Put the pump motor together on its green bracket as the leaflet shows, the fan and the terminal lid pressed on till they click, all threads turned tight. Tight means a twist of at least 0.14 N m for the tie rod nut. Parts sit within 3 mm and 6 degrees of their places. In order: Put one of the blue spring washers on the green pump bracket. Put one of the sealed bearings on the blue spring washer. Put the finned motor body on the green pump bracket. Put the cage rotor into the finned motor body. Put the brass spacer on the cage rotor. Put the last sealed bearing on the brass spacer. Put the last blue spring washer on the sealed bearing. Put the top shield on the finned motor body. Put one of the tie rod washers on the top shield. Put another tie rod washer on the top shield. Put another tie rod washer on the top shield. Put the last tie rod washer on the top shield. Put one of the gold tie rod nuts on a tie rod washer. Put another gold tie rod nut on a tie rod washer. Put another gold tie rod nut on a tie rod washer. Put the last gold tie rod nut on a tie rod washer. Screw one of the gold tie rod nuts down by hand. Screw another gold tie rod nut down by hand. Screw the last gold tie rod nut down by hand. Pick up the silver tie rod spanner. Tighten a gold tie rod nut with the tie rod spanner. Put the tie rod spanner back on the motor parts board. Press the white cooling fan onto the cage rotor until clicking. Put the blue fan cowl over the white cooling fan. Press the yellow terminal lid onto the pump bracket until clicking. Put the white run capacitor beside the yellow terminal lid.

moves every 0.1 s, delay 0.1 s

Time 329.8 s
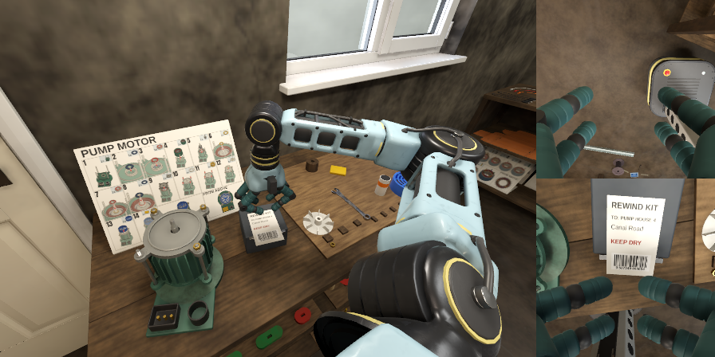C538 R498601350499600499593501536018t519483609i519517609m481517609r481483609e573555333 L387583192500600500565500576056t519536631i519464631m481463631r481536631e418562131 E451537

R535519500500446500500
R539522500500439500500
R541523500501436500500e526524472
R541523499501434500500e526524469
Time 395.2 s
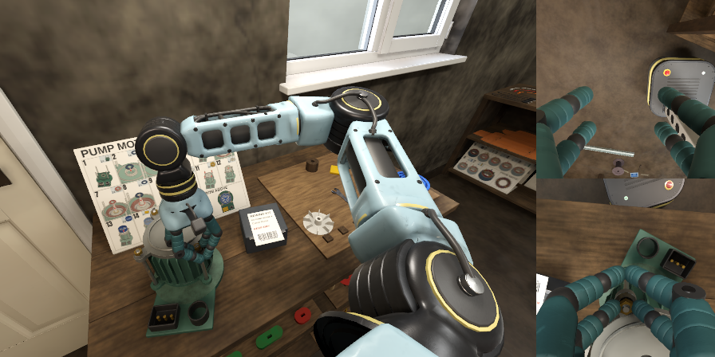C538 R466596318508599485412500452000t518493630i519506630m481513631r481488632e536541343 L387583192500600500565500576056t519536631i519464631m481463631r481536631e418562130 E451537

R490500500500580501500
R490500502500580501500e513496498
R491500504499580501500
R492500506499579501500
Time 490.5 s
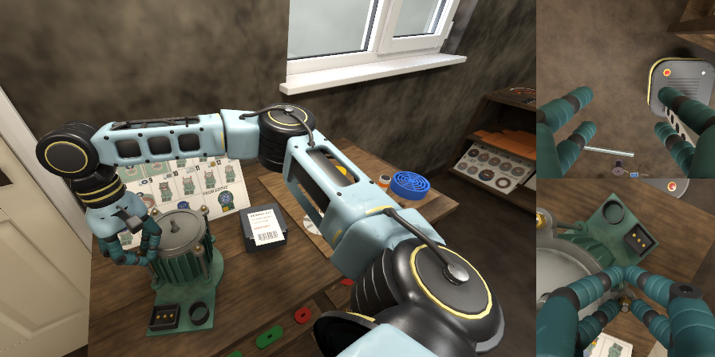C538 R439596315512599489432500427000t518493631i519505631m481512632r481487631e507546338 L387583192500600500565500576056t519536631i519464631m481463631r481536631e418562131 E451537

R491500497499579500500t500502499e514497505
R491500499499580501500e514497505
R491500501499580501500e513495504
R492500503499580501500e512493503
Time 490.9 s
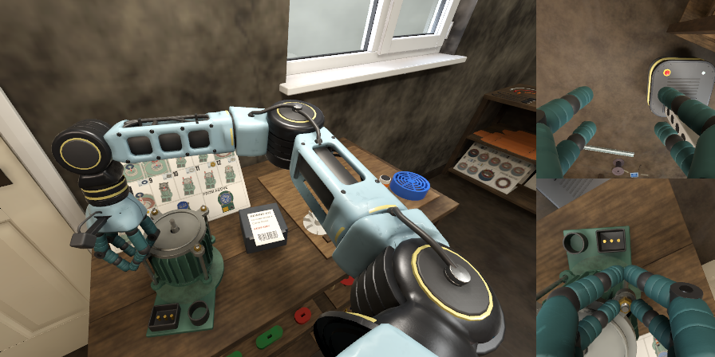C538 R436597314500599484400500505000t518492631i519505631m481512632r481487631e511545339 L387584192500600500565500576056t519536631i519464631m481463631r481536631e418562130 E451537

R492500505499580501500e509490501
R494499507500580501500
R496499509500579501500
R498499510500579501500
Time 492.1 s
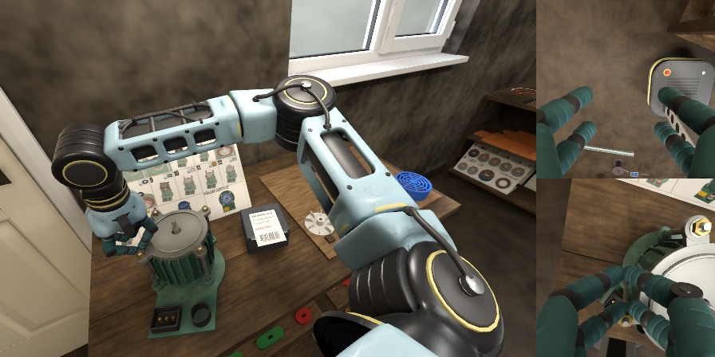C538 R433597322487598513573500568000t518492631i519505631m481508631r481493629e514536336 L389583191500600500565500576056t519536631i519464631m481463631r481536631e420562129 E451537

R504502497
hold
Rt500501499i500498499m500497499r500503499
Rt500496500i500503500m500501500r500499500
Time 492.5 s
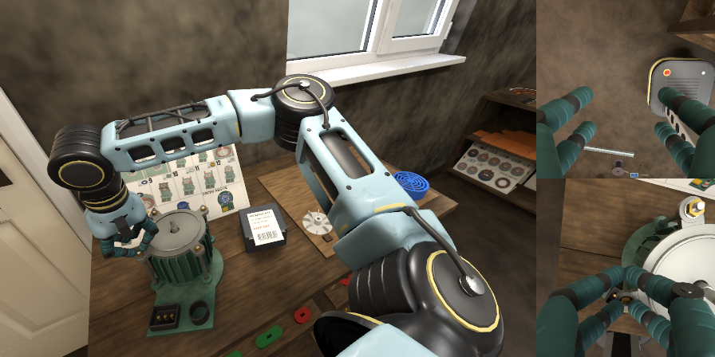C537 R433596322488598514575500566000t518492631i519506631m481510631r481490630e512536338 L387583192500600500565500576056t519536631i519464631m481463631r481536631e418562131 E451537

Rt500491500i500510500m500505500r500494500
Rt500490500i500513500m500507500r500493501
Rr500493501
Ri500505500m500504500r500495501
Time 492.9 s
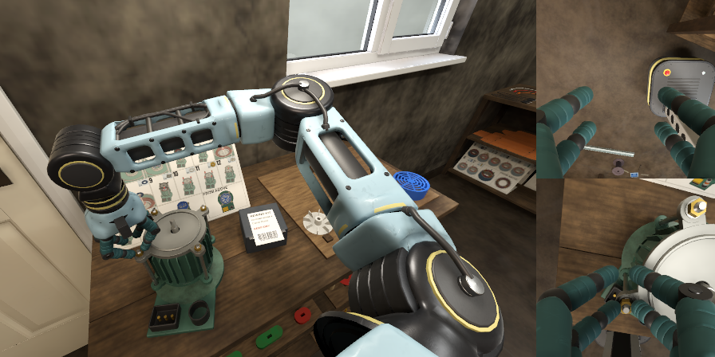C538 R433596322489598513575500566013t518485631i519513631m481514631r481486630e512536337 L387584192500600500565500576056t519536631i519464631m481463631r481536631e418562131 E451537

Rr500498500
Rm500501500
R502498500t500501500
R501497500i500499500
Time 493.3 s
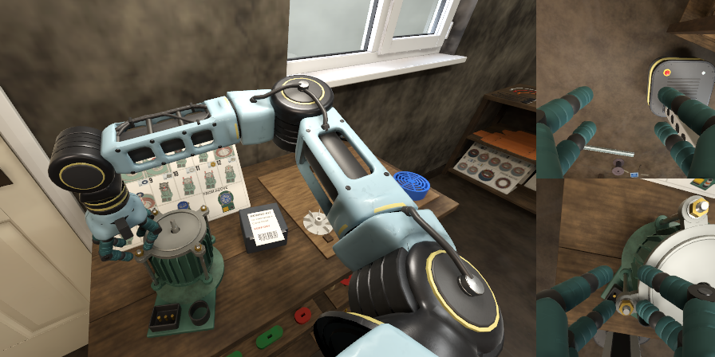C538 R433597322489598513575499566021t518481631i519518631m481518631r481482631e512536337 L387583192500600500565500576056t519536631i519464631m481463631r481536631e418562131 E451537

R501497500
hold
hold
hold
hold
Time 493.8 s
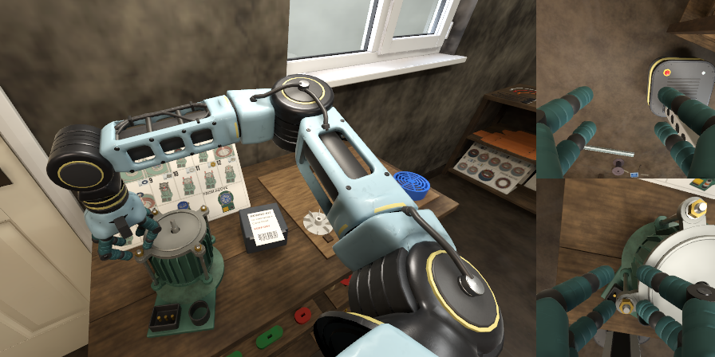C538 R433596322489598513575499566019t518482631i519517631m481518631r481483631e512536337 L387584192500600500565500576056t519536631i519464631m481463631r481536631e418562131 E451537

R501499500500496500500
R500499497500476500500
R499498494500453500500
R498499491499434500500e509510506
R499499490499425500500e507510505
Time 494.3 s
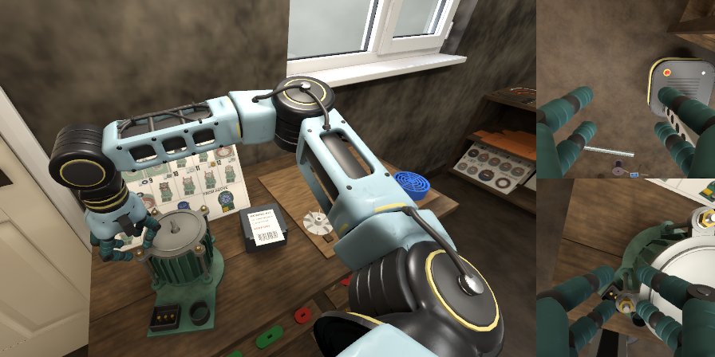C538 R433596321487599511560499580019t518483631i519517631m481518631r481483631e513537338 L387584192500600500565500576056t519536631i519464631m481463631r481536631e418562131 E451537

R500500490500422500500e505512505
R502499490500421501500e502513504
R504500490500421501500e499513503
R506499491499420501500e495512501
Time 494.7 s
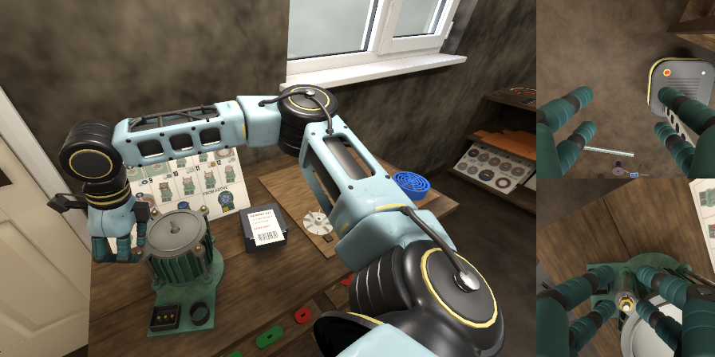C538 R432596317484599497481499598019t518483631i519517631m481518631r481483631e515540340 L387583192500600500565500576056t519536631i519464631m481463631r481536631e418562131 E451537

R509500492499420500500e492512500
R510500494499420500500e491510499
R511500496499420500500
R512500498500420500500
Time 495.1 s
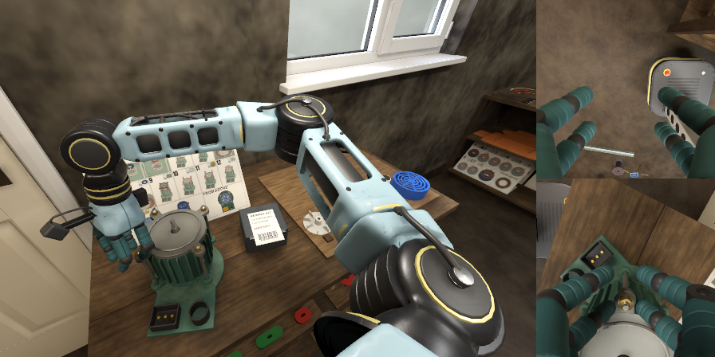C538 R434595314492599485413500549019t518483631i519517631m481518631r481483631e513544340 L387583192500600500565500576056t519536631i519464631m481463631r481536631e418562131 E451537

R512499500500420500500
R511500502500421500500e486504495
R510500505500421499500e486501494
R509500507500421499500e486500494
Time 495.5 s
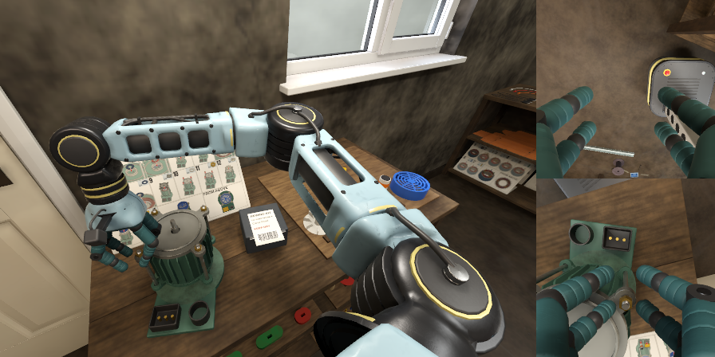C538 R438596314506599484407500464019t518483631i519517631m481518631r481483631e509547339 L387584192500600500565500576056t519536631i519464631m481463631r481536631e418562131 E451537

R508499508500420499500e489501495
R506499509500420499500e492501496
R504499510500420500500e494499497
R501500510500420500500e497498498
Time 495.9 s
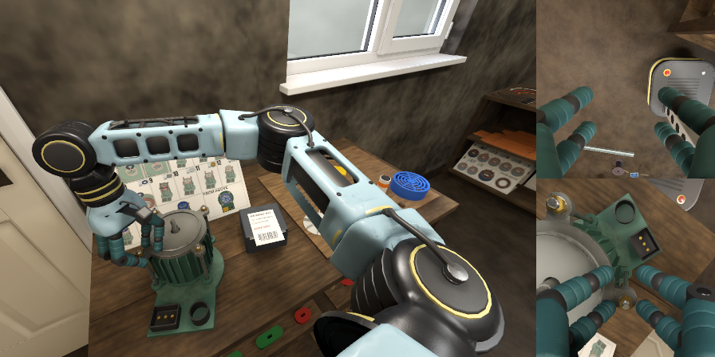C538 R440595317516599494468500405019t518483631i519517631m481518631r481483631e506547337 L388584192500600500565500576056t519536631i519464631m481463631r481536631e418562131 E451537

R499500510501420500500e498499499
R497500509501420500500e501498500
R495499508501421500500e502499501
R493499507501421500500e507499503
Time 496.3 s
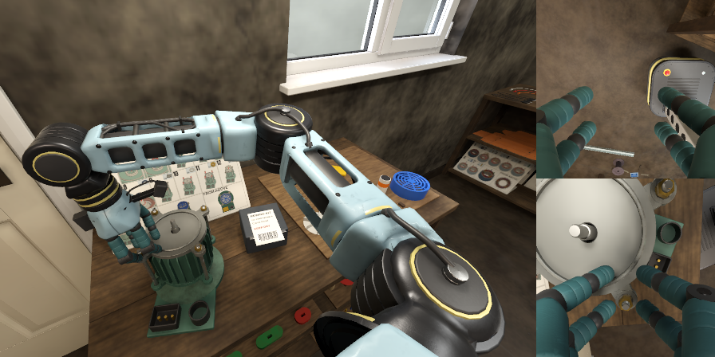C538 R440596320514599509552500415019t518483631i519517631m481518631r481483631e505546337 L388583192500600500565500576056t519536631i519464631m481463631r481536631e418562131 E451537

R492499505500421500500e509500504
R492500503500424500500
R494502502501444500500
R497504501501468500500
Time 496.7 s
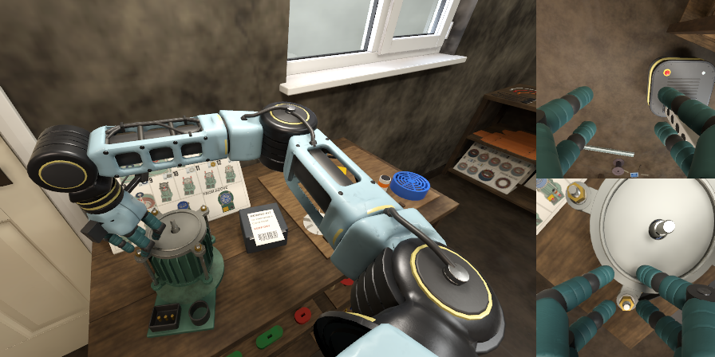C538 R437595322503599517599500484019t518483631i519517631m481518631r481483631e508546338 L388583192500600500565500576056t519536631i519464631m481463631r481536631e418562131 E451537

hold
hold
hold
hold
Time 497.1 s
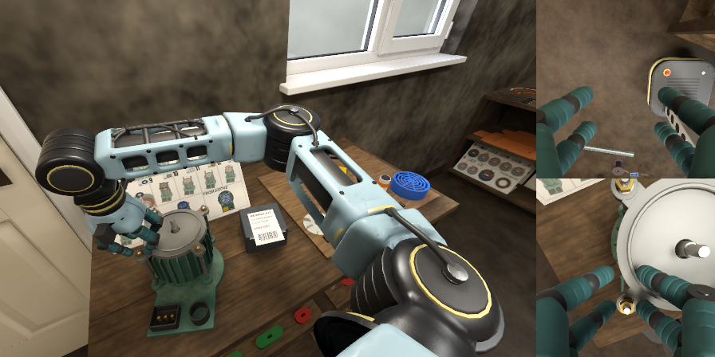C538 R435596323498598518599500512019t518483631i519517631m481518631r481483631e509547339 L387583192500600500565500576056t519536631i519464631m481463631r481536631e418562131 E451537

hold
Rt500504500i500496500m500496500r500504500
hold
Rt500504500r500504500
Rt500504500i500496500m500496500r500504500
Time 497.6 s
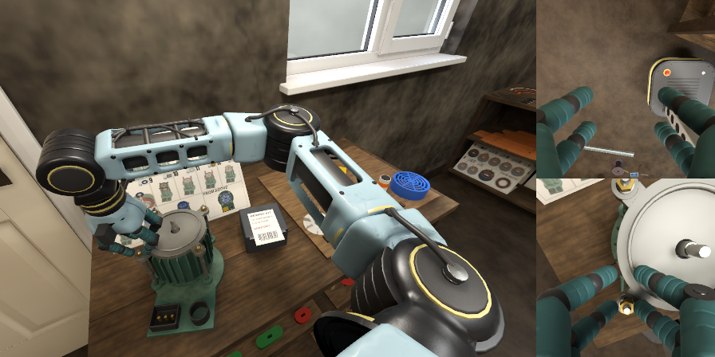C538 R435597323498598518599500512012t518486631i519514631m481515631r481486631e509547339 L387583192500600500565500576056t519536631i519464631m481463631r481536631e418562131 E451537

Rt500504500m500501500r500504500
Rt500504500i500496500r500504500
Rt500504500i500496500r500499500
R502500500t500504500i500496500
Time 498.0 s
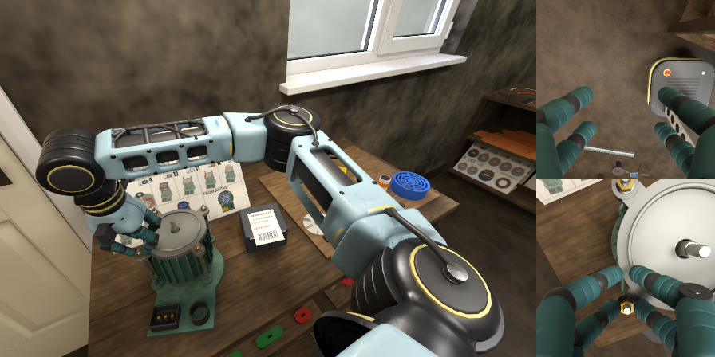C538 R435597323498598518599500512004t518491631i519510631m481516631r481488631e509547339 L387583192500600500565500576056t519536631i519464631m481463631r481536631e418562131 E451537

Rt500504500i500496500
Rt500503500i500496500
Rt500501499i500498499m500498499r500503499
Rt500503499i500495498m500495499r500507498
R503499500500513500500t500502500i500497500m500496501r500505500
